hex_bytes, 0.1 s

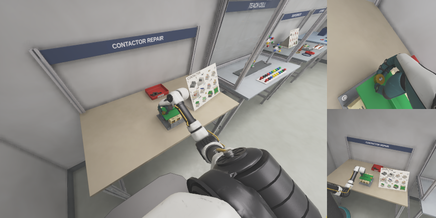R 3 593 537, 0 100 0, -88 0 48, 21, tips 15 30 124, 24 66 125, 6 67 125, -9 40 63, -21 39 56. Base. Head -32 46. Camera 709, 0 72 69, 100 0 0

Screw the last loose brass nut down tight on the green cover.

8018048067FD803A7CEF88018167FA8017ED7F67FA7F37FE800800800800800800800800800800800
